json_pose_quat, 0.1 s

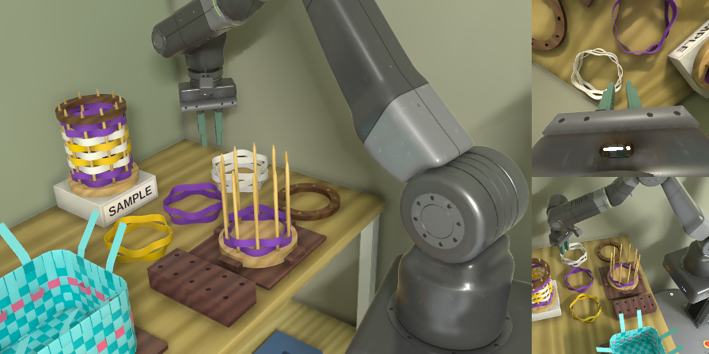R 603 -267 102, 0 1 -100, 79 62 0, 20. Camera -23 680 613, 41 -78 -47, -89 -45 -4
{"arm": {"position": [0.603, -0.267, 0.102], "rotation": [0.004, -0.437, -0.900, -0.003], "gripper": 0.020}}

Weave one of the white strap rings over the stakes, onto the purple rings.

{"arm": {"position": [0.619, -0.276, 0.093], "rotation": [0.000, -0.420, -0.908, 0.001]}}
